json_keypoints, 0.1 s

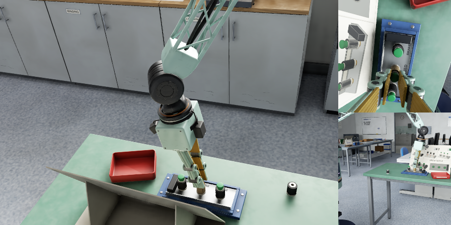R 690 487 85, -20 0 -98, 0 -100 0, 19. Camera 435 1161 921, 34 -70 -63, -93 -35 -11
{"arm": {"points": [713.5, 487.5, 203.0, 690.1, 506.7, 85.3, 689.9, 467.9, 85.4]}}

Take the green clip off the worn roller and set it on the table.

{"arm": {"points": [709.1, 477.9, 218.8, 690.0, 488.1, 100.4, 689.9, 468.1, 100.4]}}
